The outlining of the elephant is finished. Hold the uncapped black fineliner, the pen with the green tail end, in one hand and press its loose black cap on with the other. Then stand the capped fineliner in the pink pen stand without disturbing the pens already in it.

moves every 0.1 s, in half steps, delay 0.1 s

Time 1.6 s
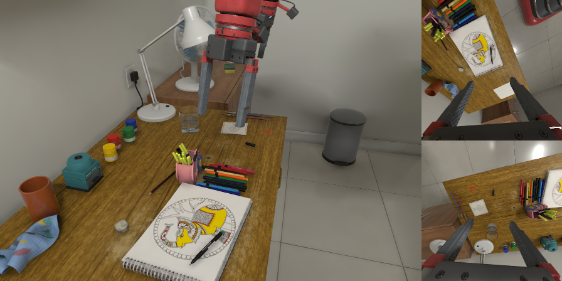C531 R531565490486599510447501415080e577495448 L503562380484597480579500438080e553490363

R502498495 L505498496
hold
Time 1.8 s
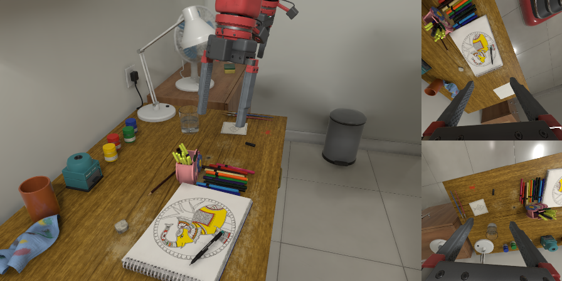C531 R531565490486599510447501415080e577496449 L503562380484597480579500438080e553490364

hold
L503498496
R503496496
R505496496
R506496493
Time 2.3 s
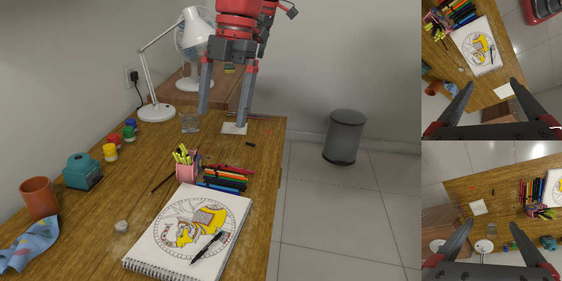C531 R531565490486599510447501415080e577496449 L503562380484597480579500438080e553490364

hold
hold
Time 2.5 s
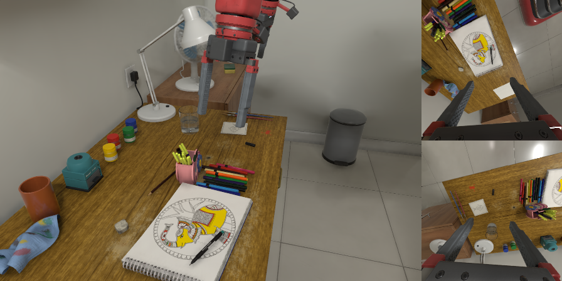C531 R531565489486599510447501415080e578496448 L503562380484597480579500438080e553490364

hold
hold
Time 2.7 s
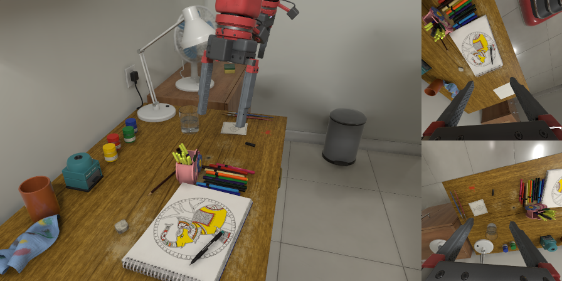C531 R531565489486599509447501415080e578497448 L503562380484597480579500438080e553490364

hold
R503504496e496498502 L503504496e497512504
R503514496e496510502 L503514496e497522504
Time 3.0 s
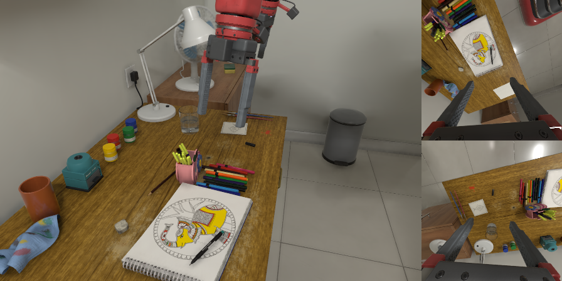C531 R531565489486599509447501415080e578497448 L503562380484597480579500438080e553490364

R503526496e496524502 L503528496e498534505
R503540496500502500500 L503540496
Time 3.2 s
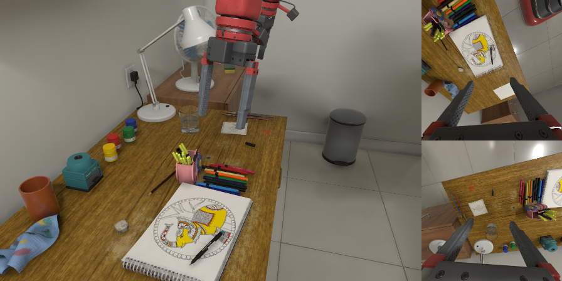C531 R531567489486599509447500415080e578497448 L503564380484597480579500438080e553491364

R504552498e497546504 L504552498e498548505
R504560498e498554505 L504560498e498558505
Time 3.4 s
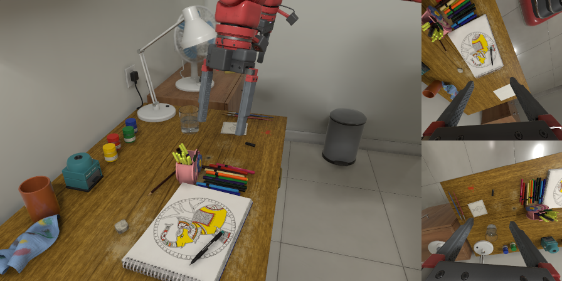C531 R531570489486599509447500415080e577500448 L503567380484597480579500438080e553494364

R504566498e500564504 L505564497e498566505
R503564496e499564503 L503562496e499566503
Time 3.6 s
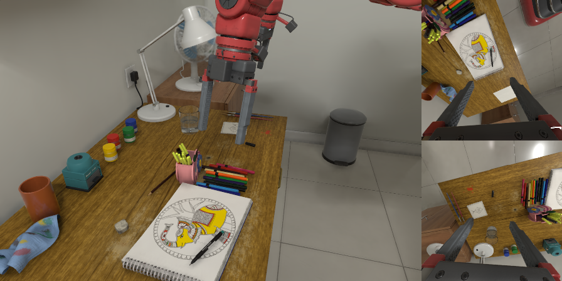C531 R531575489486599509446500416080e577504448 L503573380484597480579500438080e553499364

R501558497e499560503 L503558496e499562503
R503558496e499560503 L502560495e497562504
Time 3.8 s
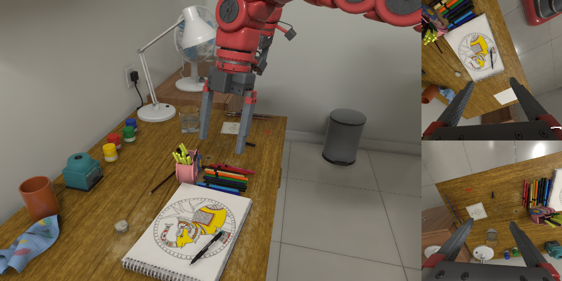C531 R531581489486599509446500416080e577509448 L503578380484597480579500438080e553504364

R503556496e499558503 L503558496e497562504
R503558496e499560503 L503558496e498562505
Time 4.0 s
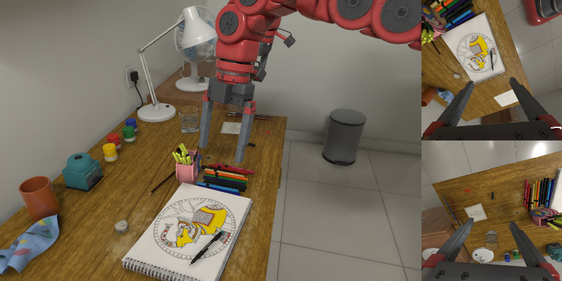C531 R531585489486599510446500416080e577514448 L503583380484597480579500438080e553509364

R501558497e497558504 L504558498e498560505
R501558497e497560504 L503558496e498560505
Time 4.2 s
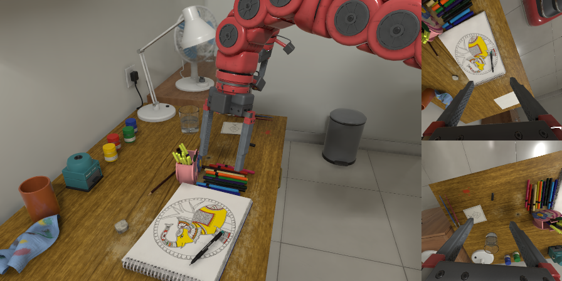C531 R531590489486599510446500416080e577519448 L503588380484597480579500438080e553514364

R504562498e499560503 L503562496e499562503
R504560498e499562503 L503560496e499564503
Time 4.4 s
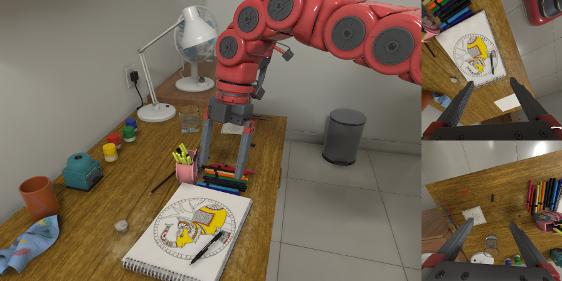C531 R531595489486599510446500416080e577524448 L503593380484597480579500438080e553519364

R503560496e499560503 L503560496e499564503
R503560496e499560503 L503560496e499564503
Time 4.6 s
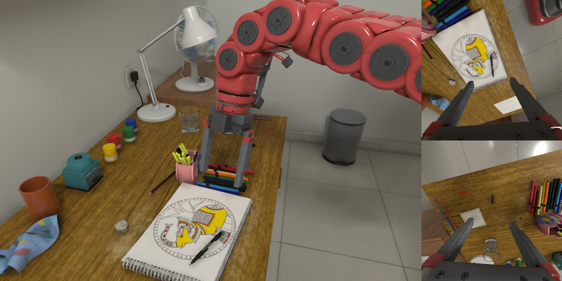C531 R531600489486599510446500416080e577529448 L503598380484597480579500438080e553524364

R503558496e499558503 L503558496e500562504
R503560496e499560503 L503560496e498562505
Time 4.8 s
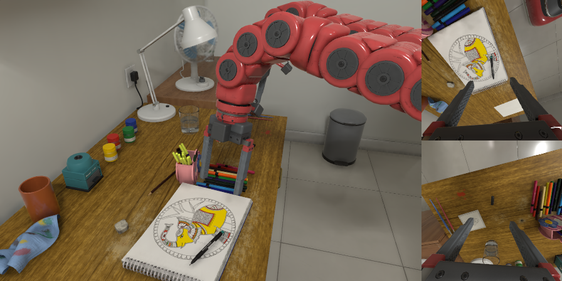C531 R531606489486599509446500416080e577534448 L503603380484597480579500438080e553529364

R501558497e499560503 L504558498e500562504
R502558499e499560503 L504558498e500562504
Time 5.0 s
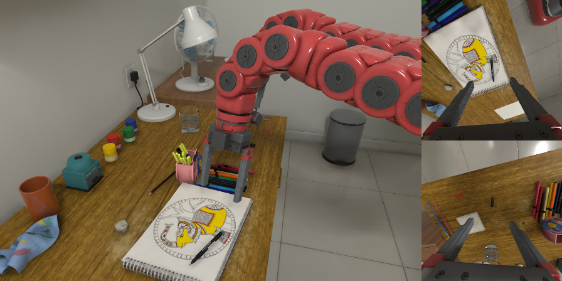C531 R531610489486599509446500416080e577539448 L503608380484597480579500438080e553534364

R502558499e500560504 L504560498e499562503
R504556498e499560503 L503558496e499562503
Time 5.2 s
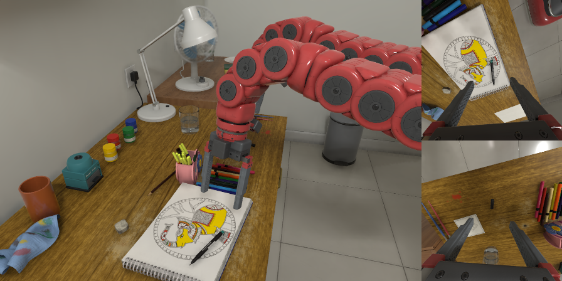C531 R531615489486599510446500416080e577544448 L503612380484597480579500438080e553539364

R503550496e499556503 L503552496e499558503
R503540496e497546504 L503540496e499548503
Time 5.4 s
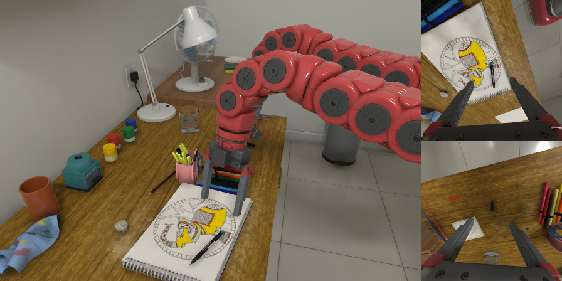C531 R531620489486599510446500416080e577549448 L503617380484597480579500438080e553544364

R501528497 L503528496e498534505
hold
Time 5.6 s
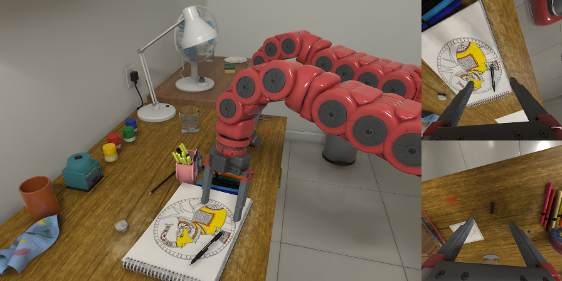C531 R531624489486599510446500416080e577553448 L503621380484597480579500438080e553548364

hold
hold
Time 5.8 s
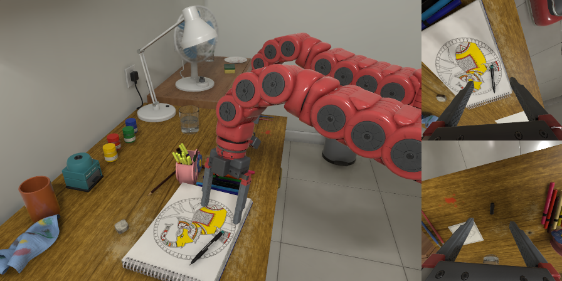C531 R531625489486599510446500416080e577555448 L503622380484597480579500438080e553550364

hold
R503500496
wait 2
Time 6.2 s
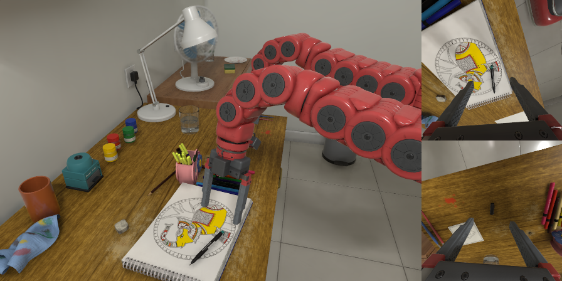C531 R531625489486599510446500416080e577555448 L503622380484597480579500438080e553550364

R502514499501500502460 L502514495501498502460
R501530502499500503460 L500528491501498502460
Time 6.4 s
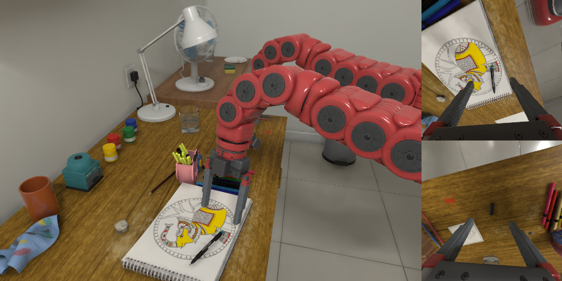C531 R531625489486599510446500416080e577556448 L503622380484597480579500438080e553550364

R501548502498500501460 L499544489500498500460
R499556503498500501460 L499552489500500500500
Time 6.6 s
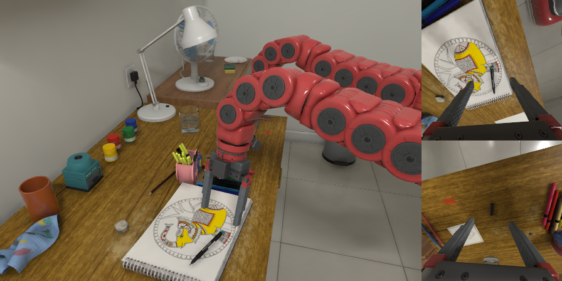C531 R531627489485598510446500416070e577557448 L503624380484597480579500439080e553552363

R500556500500500500470 L498552492500500500460
R500552500 L499550494501500502469
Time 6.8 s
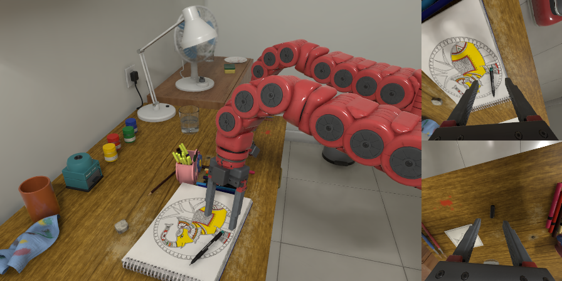C531 R531632490486599509446500416042e577558449 L503628379485597479579500439052e553554363

R502544499 L500542496
R502538499 L503536496
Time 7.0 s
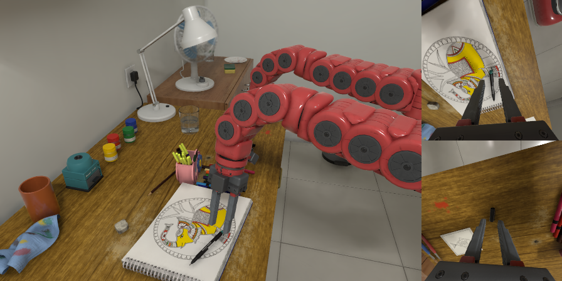C531 R531636490486599509446500416026e577560450 L502633378484597479579500439023e553557363

R501528497 L504526498
R502520499 L504520498
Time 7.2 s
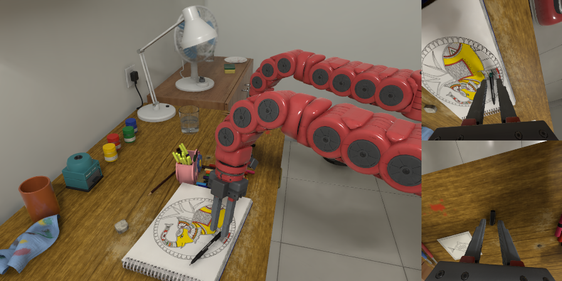C531 R531640490486599509446500416026e577562450 L502636378484597479579500439021e553559363

R502510499
hold
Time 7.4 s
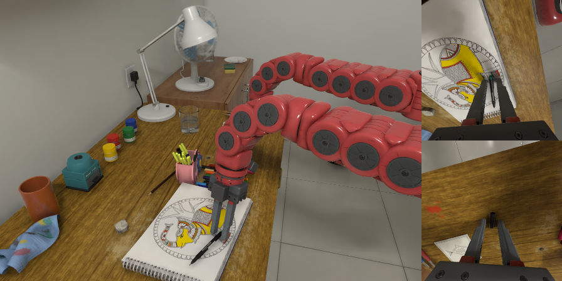C531 R531642490486599509446500416026e577564451 L502638378484597479579500439021e553560363

hold
hold
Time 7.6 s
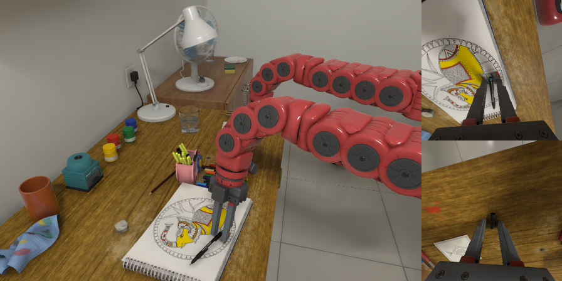C531 R531642490485598509446500416026e577564451 L503639378484597480579500439021e553561363

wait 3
L503498496
hold
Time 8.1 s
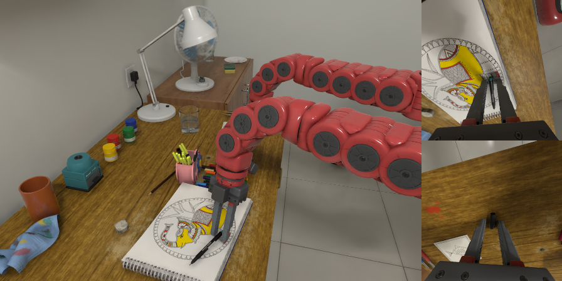C531 R531642490485598509446500416026e577564451 L503639378484597480579500439021e553561363

hold
hold
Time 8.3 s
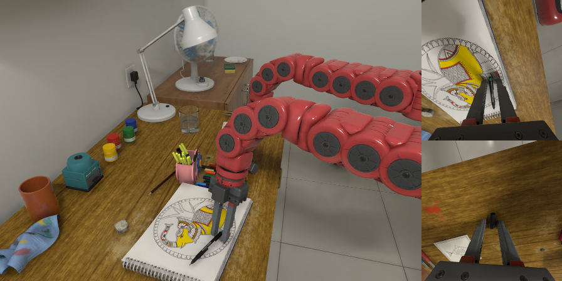C531 R531642490485599509446500416026e577564451 L503638378484597480579500439021e553561363

hold
R503502496501500502474 L502498499500500500480
hold
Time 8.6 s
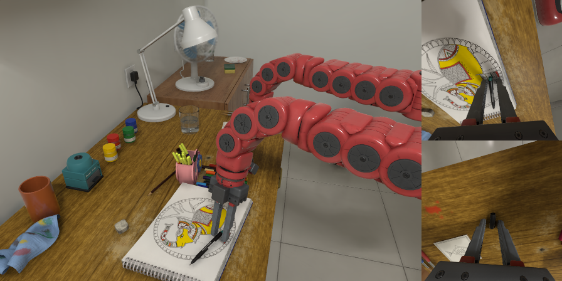C531 R531642490485599509446500416026e577564451 L503639378484597480579500439021e553561363

hold
hold
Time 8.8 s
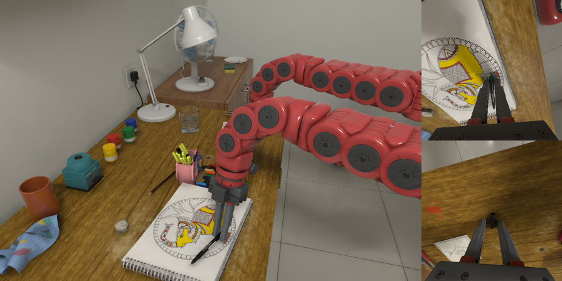C531 R531642490485598510446500416023e577564450 L503639378484597480579500439009e553561363

R501502497
hold
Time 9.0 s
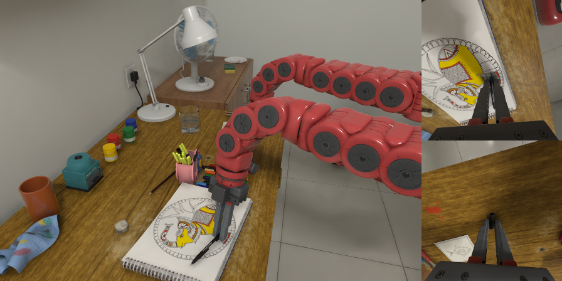C531 R531642490485598510446500416012e578564450 L503639378484597480579500439009e553561363

R501490497 L502488499
R500472496 L502472499
